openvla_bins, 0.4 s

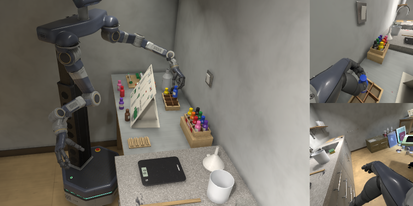R -382 261 1270, 68 71 16, -33 49 -81, 96, tips 15 -12 123, 21 106 124, 4 106 125, -13 107 122, -28 104 102. L 152 -115 1882, -30 95 3, -89 -29 36, 16, tips 15 -31 124, 24 -62 125, 6 -62 125, -10 -43 56, -22 -41 51. Base. Camera 1067, 6 -84 -54

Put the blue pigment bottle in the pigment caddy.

128 128 128 128 128 128 255 128 128 128 128 128 128 128 128 128 128 128 128 128 128 128 130 135 143 120 124 127 4 128 128 128 128 128 128 128 128 128 128 128 128 128 128 128 128 128 128
